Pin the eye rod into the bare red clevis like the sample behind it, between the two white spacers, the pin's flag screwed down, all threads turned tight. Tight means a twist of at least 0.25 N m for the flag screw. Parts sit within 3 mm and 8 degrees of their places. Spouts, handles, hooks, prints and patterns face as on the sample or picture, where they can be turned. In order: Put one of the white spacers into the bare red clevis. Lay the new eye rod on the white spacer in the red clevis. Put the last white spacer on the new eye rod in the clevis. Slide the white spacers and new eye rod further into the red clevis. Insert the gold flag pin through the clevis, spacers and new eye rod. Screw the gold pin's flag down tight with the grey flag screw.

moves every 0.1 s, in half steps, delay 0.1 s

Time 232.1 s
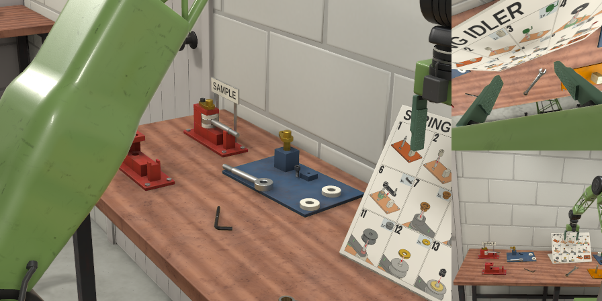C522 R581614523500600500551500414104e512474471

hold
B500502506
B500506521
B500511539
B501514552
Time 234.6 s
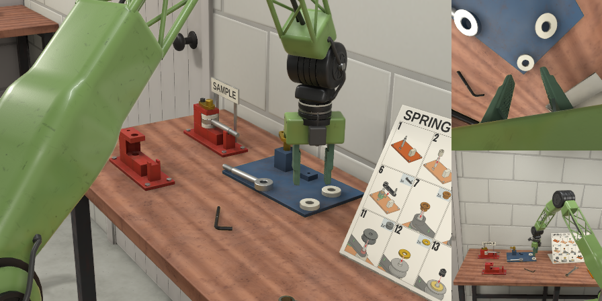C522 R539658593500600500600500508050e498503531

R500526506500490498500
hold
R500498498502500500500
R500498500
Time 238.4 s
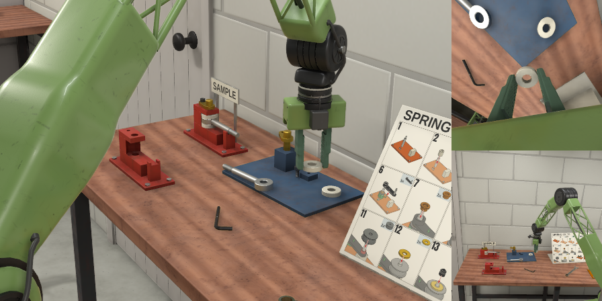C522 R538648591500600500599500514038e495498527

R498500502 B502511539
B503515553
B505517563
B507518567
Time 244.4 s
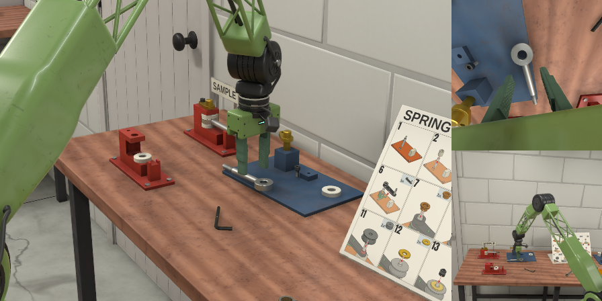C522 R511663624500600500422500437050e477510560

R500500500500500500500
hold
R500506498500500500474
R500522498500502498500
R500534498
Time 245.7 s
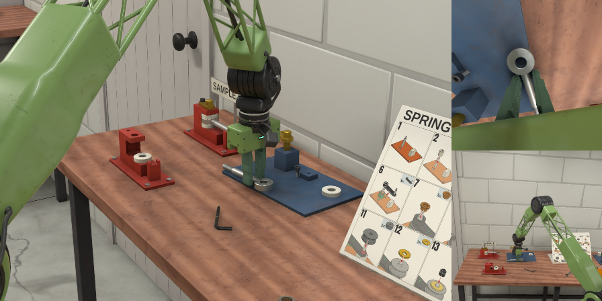C522 R512671624501600500421500438019e478515563

hold
hold
hold
R496494500500494500500
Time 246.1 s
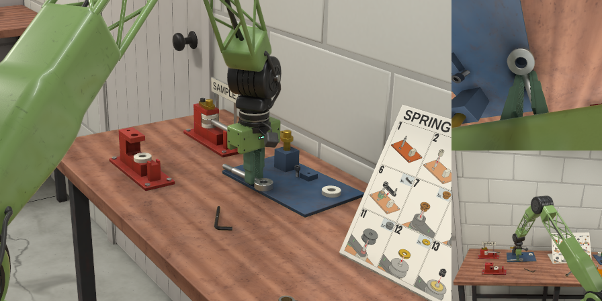C522 R512671624501600500421500438013e478515563

R490480502500482500500
R482468504500466500500
R470468505500450502500
R462476507500440502500
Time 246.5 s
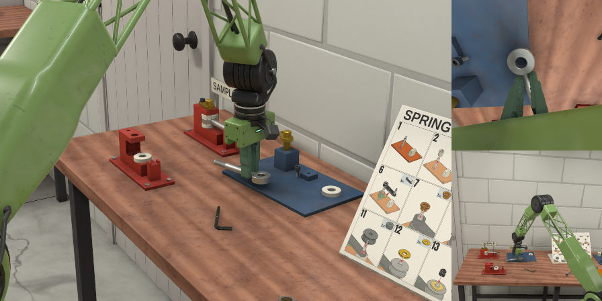C522 R509666624501600500435500424013e476512562

R458482509500436500500
R458486507500436500500
R458486507500436500500
R458486507500436500500
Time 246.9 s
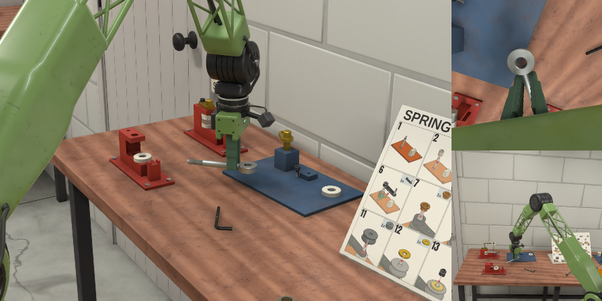C522 R500663626500600500478500402013e470509562

R456486507500436502500
R456488507500436502500
R458488509500436500500
R458488507500436500500
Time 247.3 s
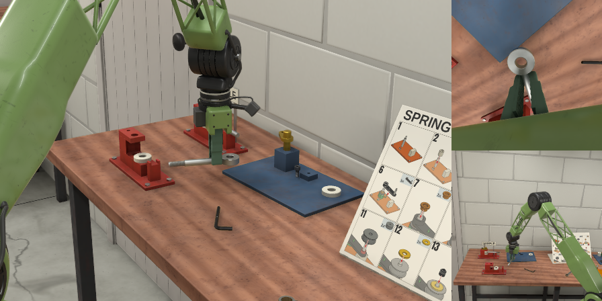C522 R490660627500600500527500404013e464506562

R456488507500436500500
R456488507500436500500
R458488509500434500500
R458490509500434500500
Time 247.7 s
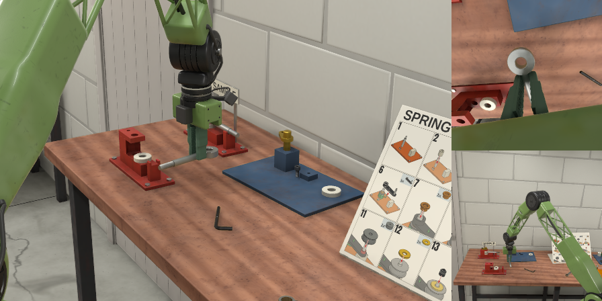C522 R480658629500600500570500428013e457503563

R456490507500436500500
R456490507500436500500
R456490507498436500500
R456490507498436502500
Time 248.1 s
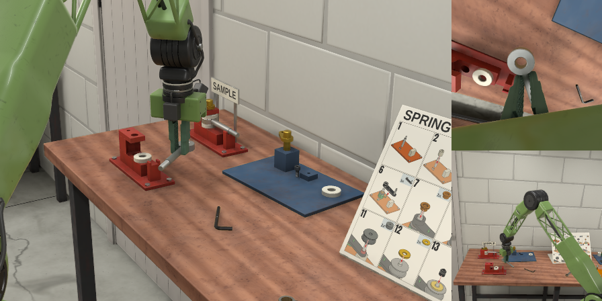C522 R471656631501600500596500471013e450501563

R456492507500436502500
R458492507500436500500
R456494507500436500500
R458500507500440500500
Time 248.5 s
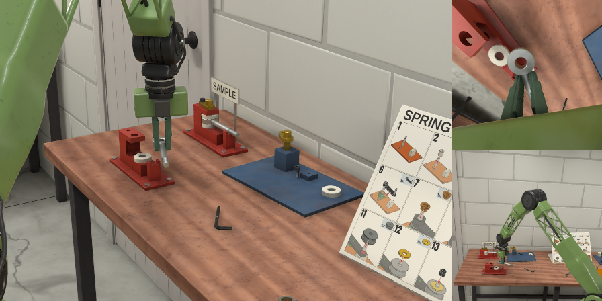C522 R461655632500600500598500520013e444500564

R470512505500452500500
R482516504500468500500
R492510502500484500500
hold
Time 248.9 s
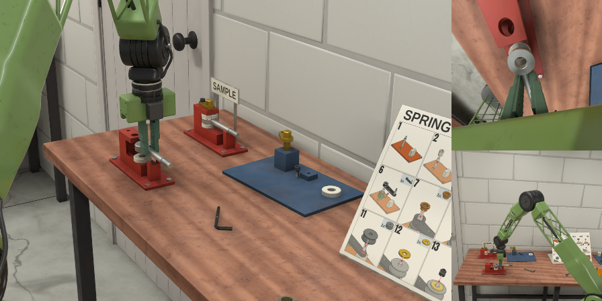C522 R455657633500600500587500550013e440501566

hold
R498508504
R498518506
R498520506
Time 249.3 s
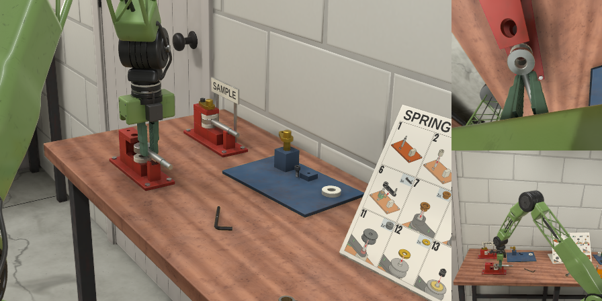C522 R455659634500600500586500550013e440502567

R500514502502500500500
R500506500
hold
hold
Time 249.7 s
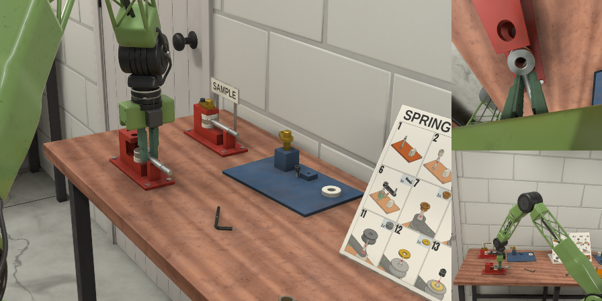C522 R455661634500600500586499550013e440504568

R500498500
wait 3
R500500500500500500537
hold
hold
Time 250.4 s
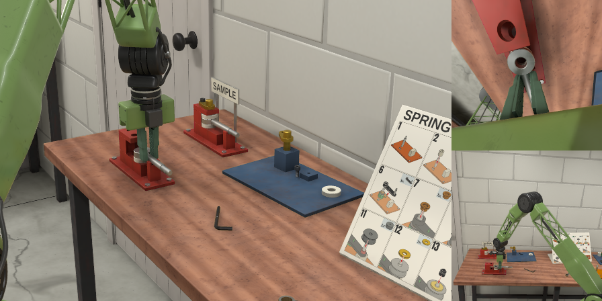C522 R455661634500600501586499550018e440504568

hold
hold
hold
R504492500
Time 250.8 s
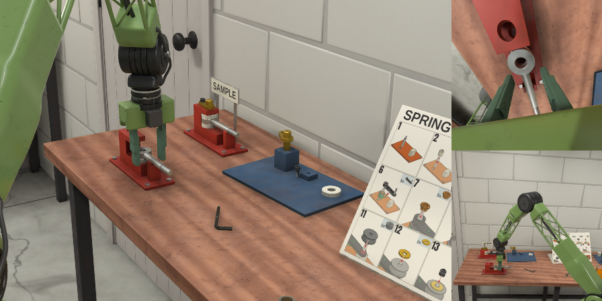C522 R455661634500600501586499550050e440504568

R510468498
R530452493
R562456482
R591472476
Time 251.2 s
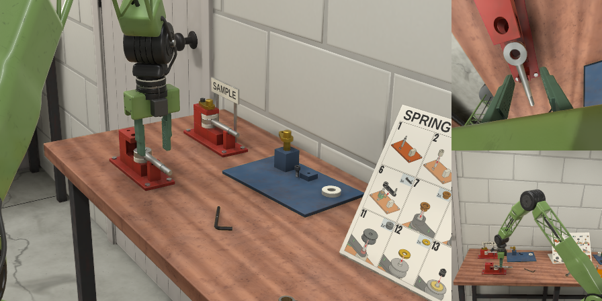C522 R459654633500600501586499550050e441500565

R603486474
R605498473
R607506473
R607508473
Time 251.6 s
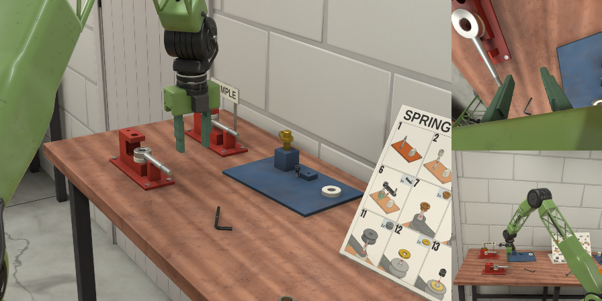C522 R482652627500600501586500550050e454498559

R607508473
R607508473
R607508473
R607510473
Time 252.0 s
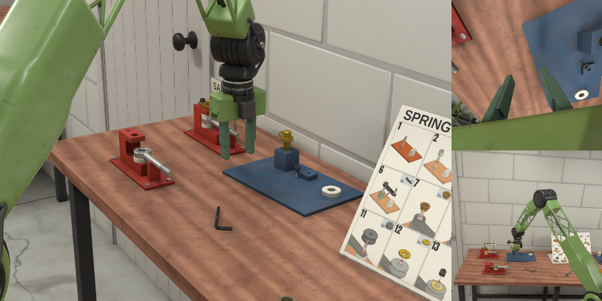C522 R506653622500600501586500550050e470501556

R607510473498500500500
R607510473
R605510473
R603512474
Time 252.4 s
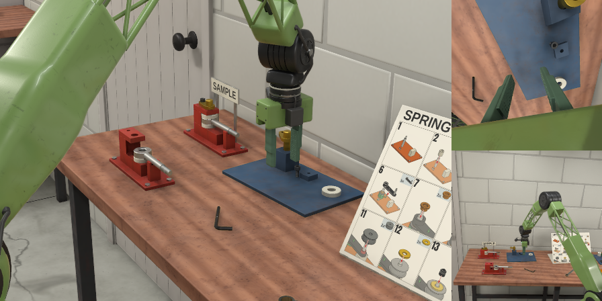C522 R530655616500600500586500550050e485506552

R599516476
R583520478
R554528485
R530526493
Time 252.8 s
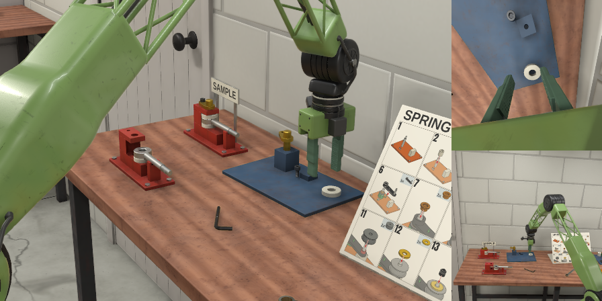C522 R549659611499600500586501550050e498513548

R512516498
hold
hold
R500516496
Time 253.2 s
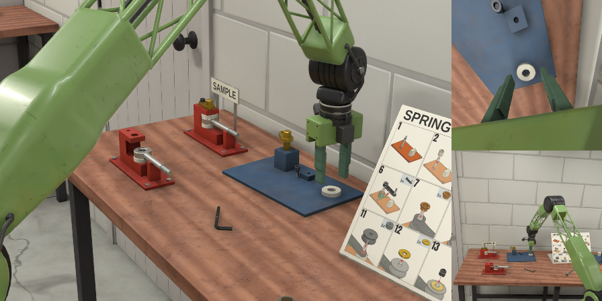C522 R552662610500600500586500550050e501516548

R500532492
R500536494
R498526498
R500514500
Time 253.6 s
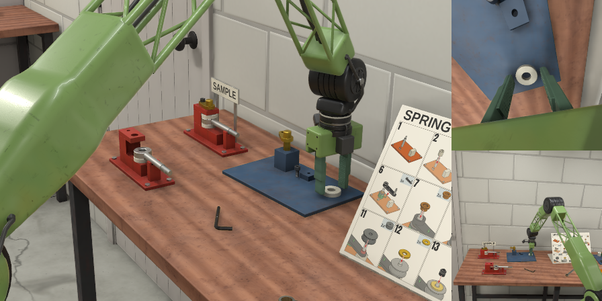C522 R552668609500600500586500550050e503519550

hold
hold
hold
R500500500500500500483
hold
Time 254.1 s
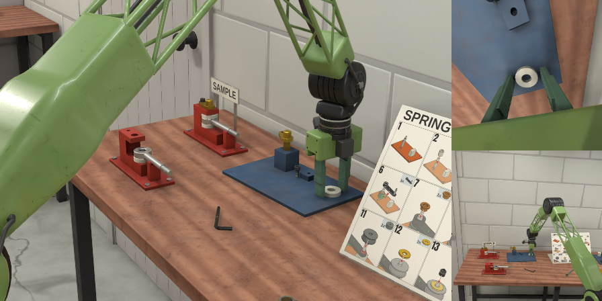C522 R552670609500600500586500550050e503520550

hold
hold
hold
hold
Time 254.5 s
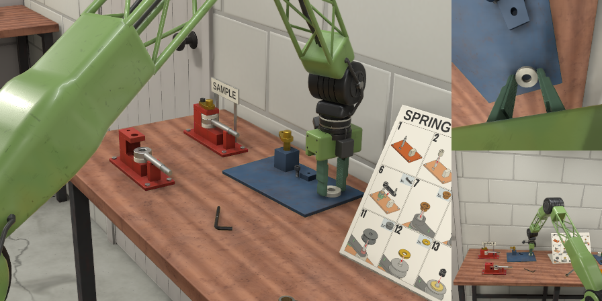C522 R552669609500600500586500550038e503520550

R498498500500500500494
R490484504
R476468507
R448466517
R423472524
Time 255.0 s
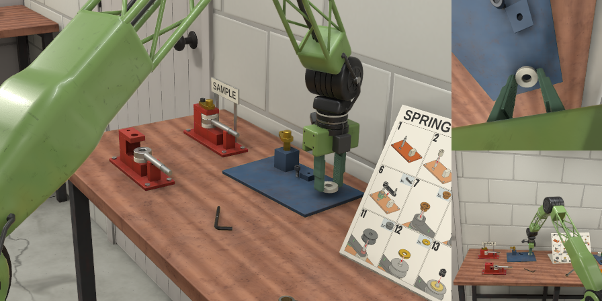C522 R549666610500600500586500550038e501517550

R407480530
R403480532
R403482532
R403484532
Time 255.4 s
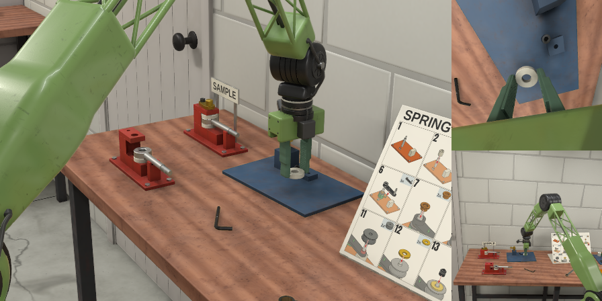C522 R530661616500600500586500550038e488510553

R401484532
R401484532
R401484532
R401486534
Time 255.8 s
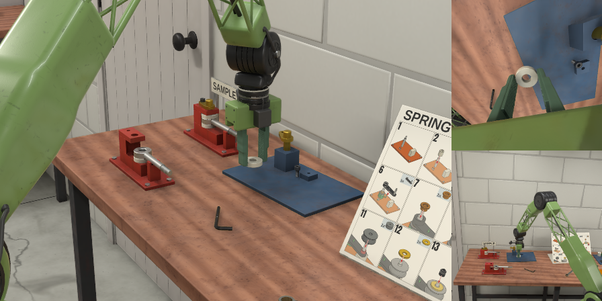C522 R508657623500600500586500550038e474505557

R401484532
R403484532
R403484532
R401486532
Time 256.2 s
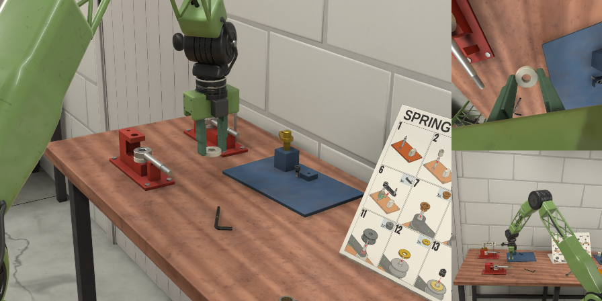C522 R487654630500600500587500550038e459502561

R401486532
R403488532
R407490532
R417496528
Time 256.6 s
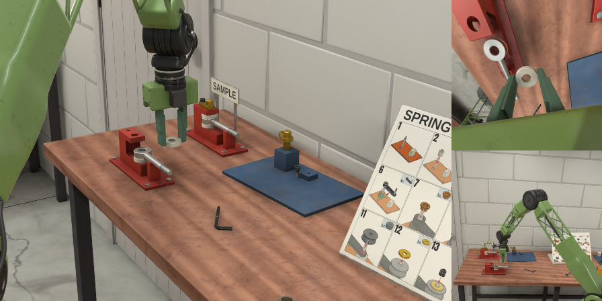C522 R465651636500600500586500550038e445500564

R442510519
R466522511
R486518506
hold
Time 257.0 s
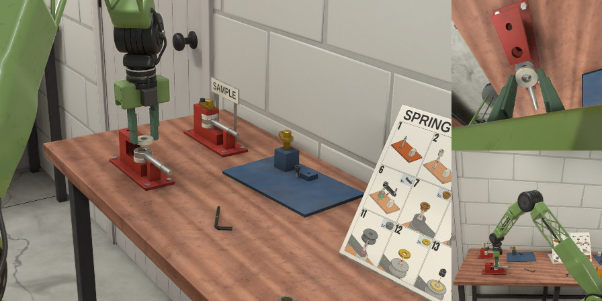C522 R451653641500600500587500550038e436501567

hold
hold
R500508500
R500516502
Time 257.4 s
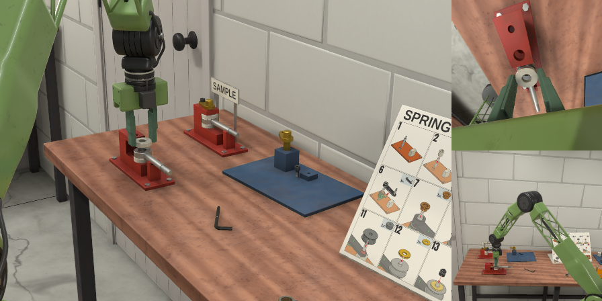C522 R451653641500600500586500550038e436502568

R500518502
R500514500
hold
hold
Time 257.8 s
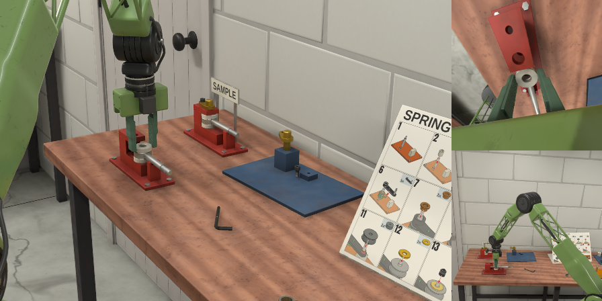C522 R451657641500600500586500550038e437504569

R500502500500502500510
R500502500500502500509
hold
hold
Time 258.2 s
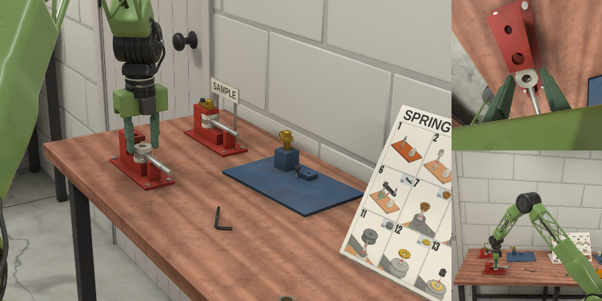C522 R451657641500600500587500549047e437504569

R500500498
R508500486
R517498472
R519496468
R515500470
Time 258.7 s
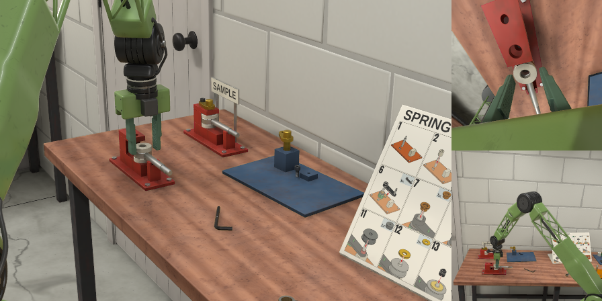C522 R453657638500600500587500549047e438503568

R508502482
R504500494
hold
hold
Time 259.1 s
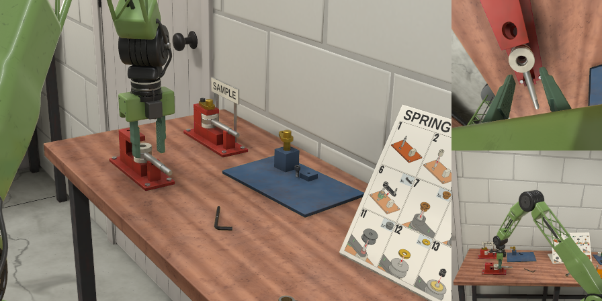C522 R455657634500600500587500549047e439501566

R500512500500500500469
R500526500
R500532500
R498528502
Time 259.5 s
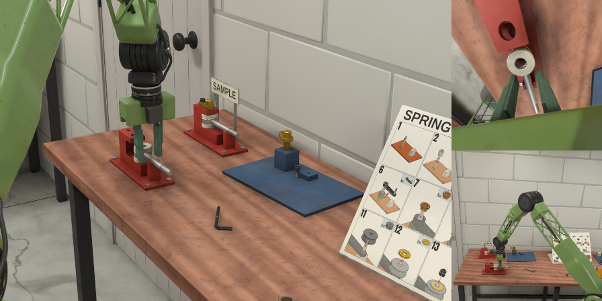C522 R455660634500600500587500549026e440503568

R494518512
R487510522
R485504526
R485502526
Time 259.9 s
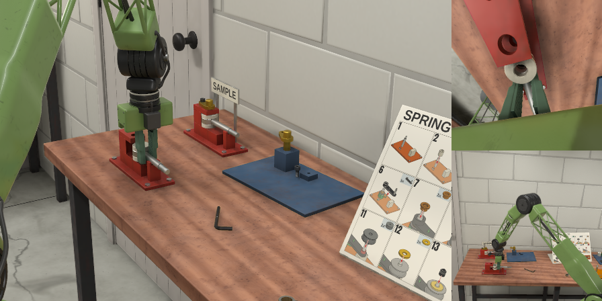C522 R453664637500600500587500549016e439506571

R485500526
R485500526
R487500522
R492500516
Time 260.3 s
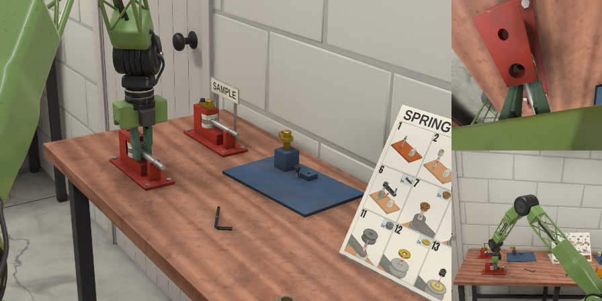C522 R450664643500600500587500550016e437509573

R496500508
hold
hold
R502494500500500500530
R504484496
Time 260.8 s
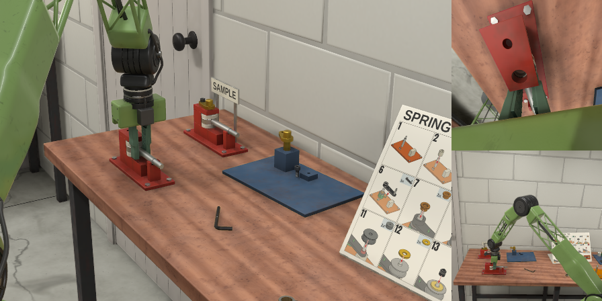C522 R449664643500600500587500550016e436509574

R510464494
R522452493
R552454489500502500500
R578462484500504500500
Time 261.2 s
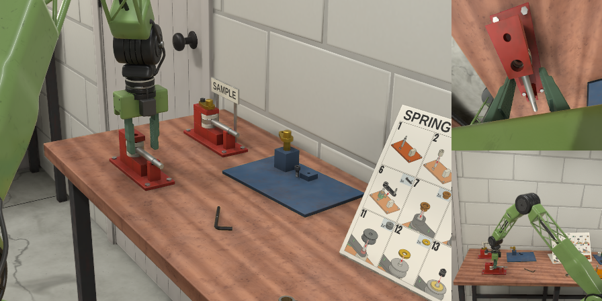C522 R451657643500600500587500550046e437505570

R596468484500504500500
R600474484500504500500
R602480488500504500500
R604482491500504498500
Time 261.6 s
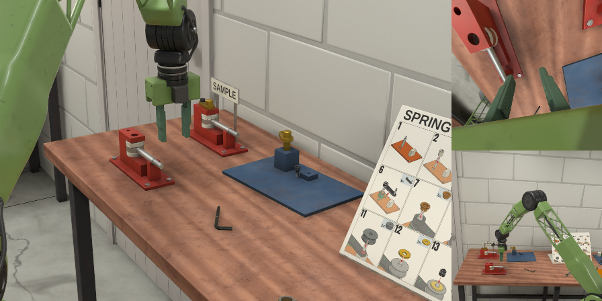C522 R471649639500600500588500547046e449501564

R604482497500504498500
R604484501500504500500
R604484507500504500500
R604484513500504500500
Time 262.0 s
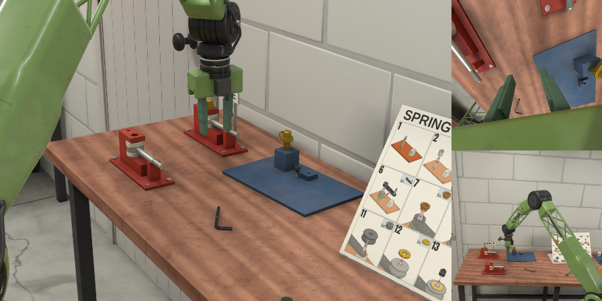C522 R494645639500600500589500545046e462503561

R602486518500504500500
R602488520500504498500
R595492522
R585496522500502500500
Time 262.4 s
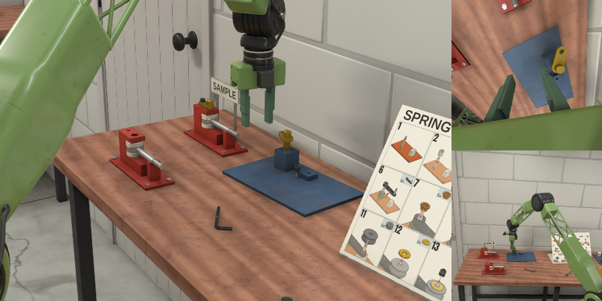C522 R517642642500600500591500542046e474509560

R562510516500504500500
R536520509
R512514504
R504506502
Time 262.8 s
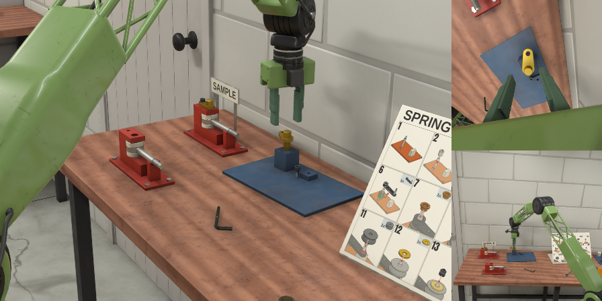C522 R531644646500600500592500540046e483517562

hold
hold
R500518498500502500484
R500534496
